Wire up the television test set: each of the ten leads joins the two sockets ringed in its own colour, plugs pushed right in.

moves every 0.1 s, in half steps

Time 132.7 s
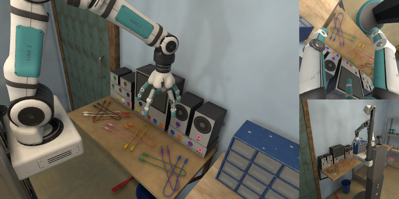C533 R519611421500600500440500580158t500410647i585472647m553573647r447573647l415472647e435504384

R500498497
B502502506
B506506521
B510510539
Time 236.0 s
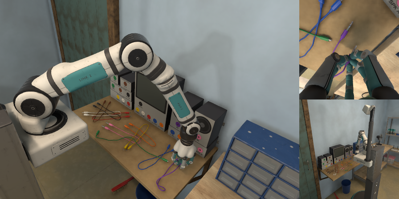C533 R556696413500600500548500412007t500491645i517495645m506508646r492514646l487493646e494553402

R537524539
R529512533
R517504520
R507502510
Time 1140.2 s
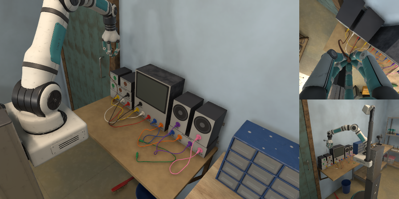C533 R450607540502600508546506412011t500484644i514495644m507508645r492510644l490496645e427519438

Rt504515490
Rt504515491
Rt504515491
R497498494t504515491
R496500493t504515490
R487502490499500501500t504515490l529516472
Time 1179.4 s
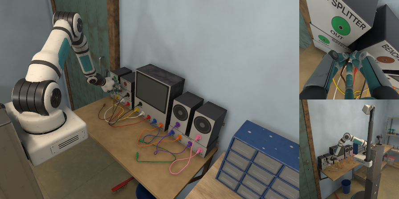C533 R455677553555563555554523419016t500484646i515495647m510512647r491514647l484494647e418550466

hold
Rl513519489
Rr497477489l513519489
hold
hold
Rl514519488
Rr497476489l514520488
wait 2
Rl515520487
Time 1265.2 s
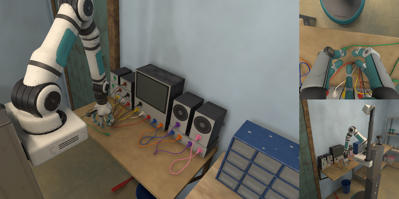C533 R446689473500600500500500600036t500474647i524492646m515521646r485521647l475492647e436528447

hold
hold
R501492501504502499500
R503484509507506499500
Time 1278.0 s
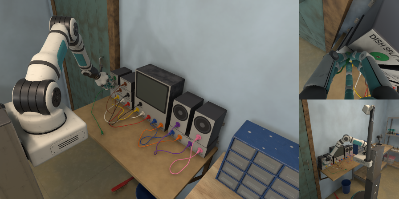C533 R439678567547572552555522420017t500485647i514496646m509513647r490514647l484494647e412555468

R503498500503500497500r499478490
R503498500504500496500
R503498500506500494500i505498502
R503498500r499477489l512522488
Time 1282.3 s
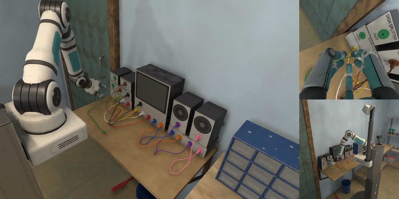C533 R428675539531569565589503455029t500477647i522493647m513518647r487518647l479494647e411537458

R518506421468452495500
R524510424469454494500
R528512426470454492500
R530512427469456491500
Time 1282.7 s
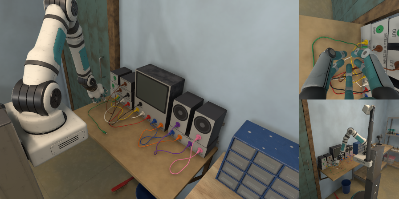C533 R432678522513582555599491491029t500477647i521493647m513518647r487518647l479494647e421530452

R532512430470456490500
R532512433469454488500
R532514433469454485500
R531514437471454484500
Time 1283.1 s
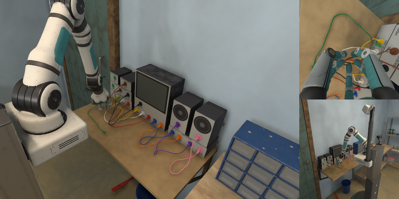C533 R439681507505593538595483528029t500477647i521493647m513518647r487518647l479494647e428528448

R531514440472452482500
R531516443472452482500
R528518445472452482500
R528518448471452487500
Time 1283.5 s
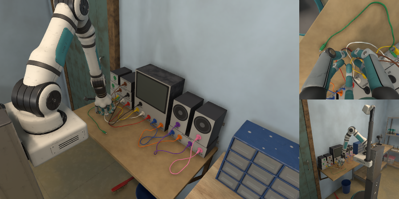C533 R446686494508598519575481564029t500477647i521493647m513518647r487518647l479494647e432528448

R526518450470454490500
R524520452470454492500
R522524457472454494500
R518526466477460497500
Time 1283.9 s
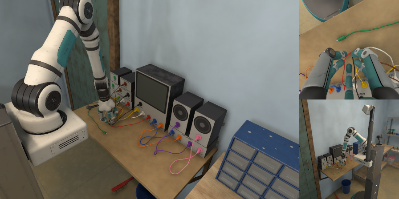C533 R451691483510599501546495589029t500477647i521493647m513518647r487518647l479494647e435532451

R510524476480468500500
R504516487487480498500
R502508493494490500500
hold
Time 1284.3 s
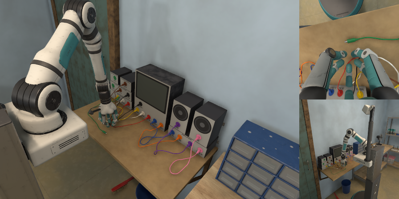C533 R453695480511599492530504595029t500477647i521493647m513518647r487518647l479494647e436536454

hold
hold
hold
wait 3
R492500491500502500500
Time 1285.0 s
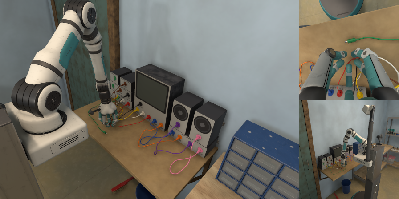C533 R453695480511599492530504595029t500477647i521493647m513518647r487518647l479494647e436536454

R485502487499504499500
R480506485500506500500
R480508485500506500500
R479510484500506500500
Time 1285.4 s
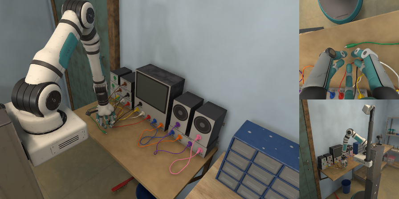C533 R449696477511599491534504594029t500477647i521493647m513518647r487518647l479494647e434537455

R479514484500506500500
R482516487500506500500
R485518490
R489522491500502500500
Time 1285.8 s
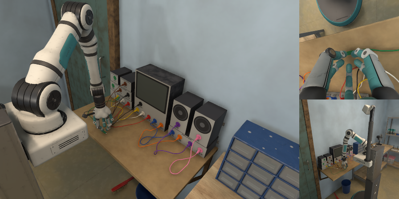C533 R445700475511599491537505593029t500477647i521493647m513518647r487518647l479494647e432539457

R493524493
R497520494
R500516497
R500516497
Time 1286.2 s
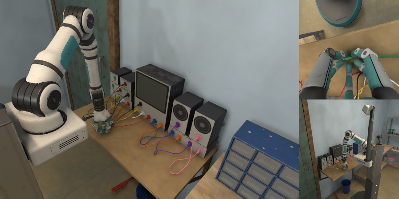C533 R444705475511599490538505592029t500477647i521493647m513518647r487518647l479494647e432543460

R500514497
hold
R499506499t500504500i497501500m497497500r502497500l502500500
Rt500505500i495502500m497496500r503496500l502500500
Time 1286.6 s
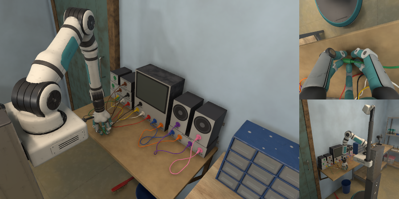C533 R444706474511599490538505592027t500478647i521493647m513517647r487518647l476493647e433545461

Rt500505500m497496500r503496500
Rt500505500i495502500m497496500r503496500
Rt500505500i495502500m497496500r503496500l502500500
Rt500505500i495502500m497496500r503496500
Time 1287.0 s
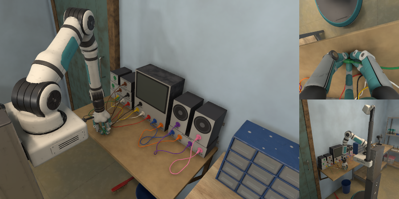C533 R444707474511599490538505592015t500485647i515495647m509512647r491513647l475492647e433545461

Rt500505500i495502500r504495500
Rt500505500i495502500m500500499r501499500
Rt500505497i493503496m495494496r505493495l509503496
Rt500512492i483506488m489484488r512484487l520507490
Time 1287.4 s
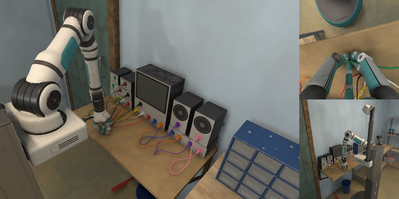C533 R444706474511599490538505592011t500488648i512496648m508512647r491512648l475492647e432545461

Rt500518486i474508479m483476480r518475478l529509482
Rt500519486i473508479m483476479r518475477l531510481
Ri475508480r517475478l529510482
Rt500518488m485479481r516476479
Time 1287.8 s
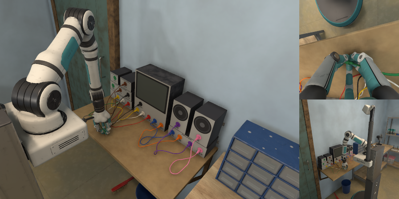C533 R444707474512599490538505592006t500489645i509497645m506509645r493510646l477492645e432545461

Ri476507482l528510483
hold
hold
R496500499503500503500
R492496500504502504500
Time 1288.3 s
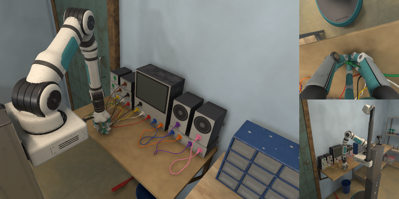C533 R444706474511599490538505592006t500490645i509497645m506508645r494510646l479493645e432545461

R483488497505502509500i476508481r514475479l525509485
R477480494507504513500m485480481l522508487
R475478494510506513500t500516490i480507484m487482484r511477483l518507490
R472478494511508512500t500512493i484506489m490486489r508481487l513506493
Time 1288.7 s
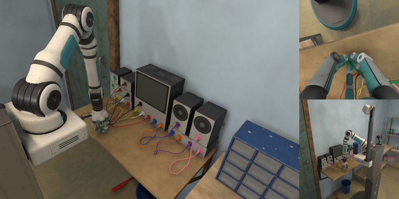C533 R439703474504600495541503591005t500490645i508497644m505507644r495511646l481494645e432540458

R459478495510514507500
R443478499507520504500t500513492l514506492
R434480500504528501500i484506488
R431482503501532499500
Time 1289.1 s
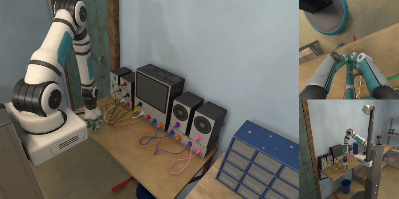C533 R428699474500600500554500584005t500489645i508496645m506507645r495510646l481494645e425536456

R431486503500534500500t500514491i483507487m489485487r509479485l515506491
R432488504500538500500t500516489i480507485m487483485r510477483l518507489
R433488506500540500500t501518487i478508482m486481482r512475480l521508487
R433488506501540501500t501519487i477508481m485480481r512474479l522508486
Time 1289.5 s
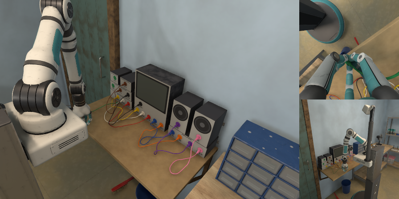C533 R412696476501600500575499566005t500489645i508497644m505507644r495510646l481494645e413533455

R433488506501540501500
R435488507500542500500t501518488
R436488509500542500500
R436488509501542501500
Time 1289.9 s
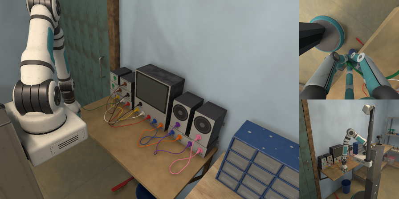C533 R398694478501600500592499539004t500490645i508497644m505507644r495510645l481494645e402532453

R436488509501542501500
R436488509500542500500
R435490510500542500500
R435492510501542501500t501518488l521509487
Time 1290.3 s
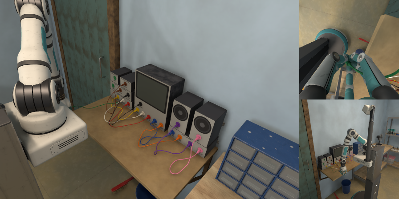C533 R383691480501600500600499507004t500490645i508497644m505507644r495510646l481494645e393532450

R433492509501540501500t501518488
R431492509499538501500t501518488
R438494507499532501500t501519488
R450496506501524501500t501517489i480507484m487482484r510475482l518508489
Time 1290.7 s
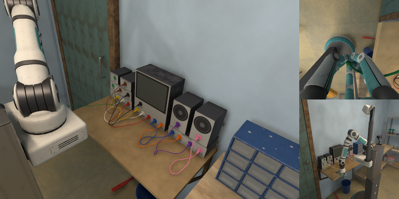C533 R368690483501600499598499479004t500490645i508497644m505507644r495510646l481494645e385533448

R460496502501516501500t501513492i485506489m490487489r507479487l513506493
R469496499500512500500t502513492
R472498499500510500500t502513492r507479486
R470498498501506501500t502514492
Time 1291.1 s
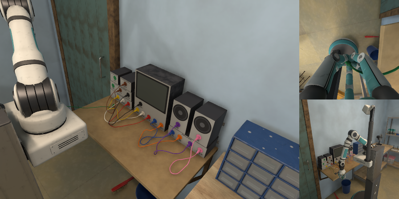C533 R360690483501600500595499468005t500489645i508497644m505507644r494510646l481493645e381534447

R472498497500506500500t502514492
R470500495500504500500t502514492
R470500495t502514491l513507492
R472500494t502514491
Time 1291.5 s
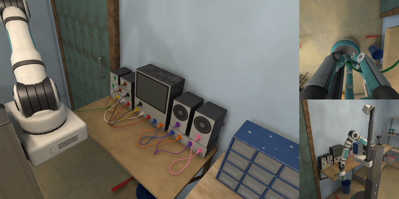C533 R353690483501600500594499466005t500489646i508497644m505507644r494510646l481493645e377535445

R472500491500502500500t502514491
R472500491t502514491
R472500491t502514491
R473500490t502514491
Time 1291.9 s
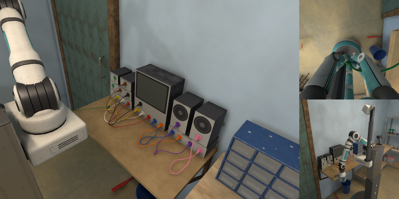C533 R347690481501600500594499465005t500489645i508497644m505507644r494510646l481494645e373536444

R472500488t502514491
R475500488t502514491r507478485
R478502488t502514491
R482500490t502514491
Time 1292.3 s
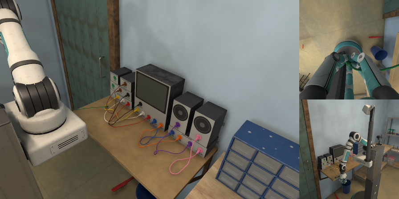C533 R341691479501600500594499465005t500489645i508497644m505507644r494510646l481494645e370537442

R489500494t502514491
R494498497t502514491
R499498499t502514491l513507493
Rt503514491
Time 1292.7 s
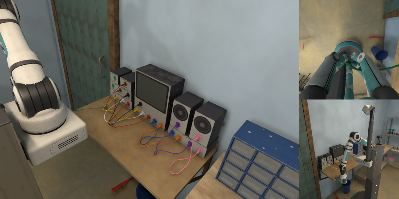C533 R339691478501600500594499465005t500489645i508497644m505507644r494510646l481494645e369538442

Rt503514491
Rt503514491
Rt503514491
Rt503514491
Rt503514491
Rt503514491
Rt503514491
Rt503514491
Rt503514491
Rt503514491
Rt503514491
Rt503514491
R503498500t503514491
R506494500t503514491
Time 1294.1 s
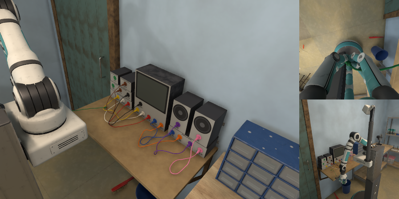C533 R339691478501600499594499465005t500489646i508497644m505507644r494510646l480494645e369538442

R510484502t503514491
R518466505t503514491
R530450508t503514491
R541438511500498500500t503514491
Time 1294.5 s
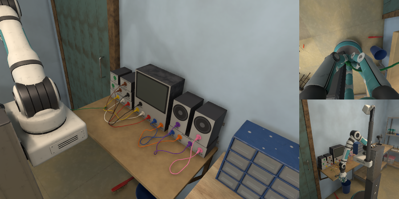C533 R343685479500600500594499465005t500489646i508497644m505507644r494510646l480494645e373533440

R545430515t503514491
R546428516t503514491
R548428515t504516489i482507486m489484486r508476482l515508491
R548430515t504518487i479507484m487482484r510474480l518509489
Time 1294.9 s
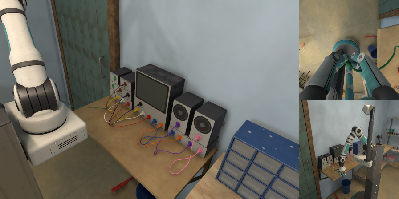C533 R353669483500600500594500466005t500489645i508497644m505507644r494510646l480494645e384522435

R551432515t504519486i477508481m486480481r511472478l521510487
R553434515t504519486
R555436517t504517488i480507484m488482484r510474481l517509489
R556436521t504519487i478508482m486480482r511472478l520510487
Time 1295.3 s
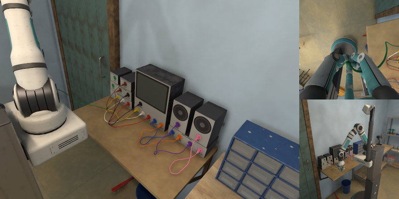C533 R364654487500600500594500466004t500490645i507497644m504507644r494510646l481494645e394514428

R558438520t504519487
R560442520t504516489i481507486m489483486r509475482l516509491
R562444521t504518487i479508483m487482483r510473479l518509488
R563446522t504516489i481507485m489484485r509475482l516509490
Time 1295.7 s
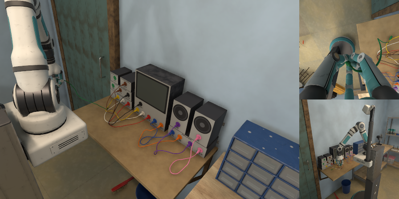C533 R377641492500600500594500466004t500489645i507497644m504507644r494510646l481494645e403510421

R565450524t504515491i484506488m490486488r507477484l513508492
R566452525t503513492i485506489m491487489r506478486l512507493
R567454527t503514492
R570458527t503514491
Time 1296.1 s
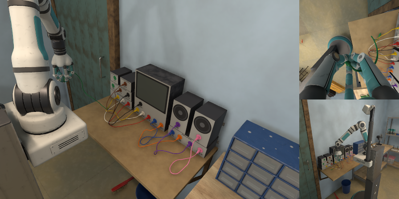C533 R392631498500600500594500466005t500489645i508497644m504507644r493510646l480493645e408507418

R569458528501502499500t503514491
R570460530t503514491
R570464530t503514491
R572466531t503514491
